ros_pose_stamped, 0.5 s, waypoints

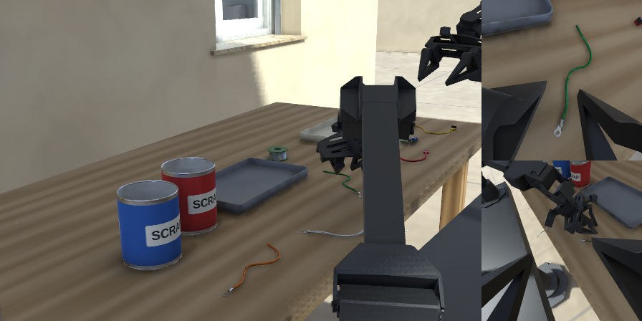R 289 -246 1060, 24 75 -62, 96 -29 1, 66. L 428 -130 872, 42 -44 -79, -58 -80 13, 35. Camera -138 931 1255, 60 -75 -29, -78 -62 -2
right_pose: {position: {x: 0.2887, y: -0.2465, z: 1.0604}, orientation: {x: -0.721, y: -0.537, z: -0.354, w: 0.256}}
right_gripper: {position: 0.0660}
left_pose: {position: {x: 0.4277, y: -0.1297, z: 0.8720}, orientation: {x: 0.908, y: -0.270, z: 0.281, w: 0.158}}
left_gripper: {position: 0.0350}

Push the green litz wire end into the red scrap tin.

right_pose: {position: {x: 0.2886, y: -0.2465, z: 1.0601}, orientation: {x: -0.721, y: -0.537, z: -0.354, w: 0.256}}
left_pose: {position: {x: 0.4218, y: -0.1416, z: 0.8394}, orientation: {x: 0.908, y: -0.268, z: 0.283, w: 0.156}}
left_gripper: {position: 0.0200}
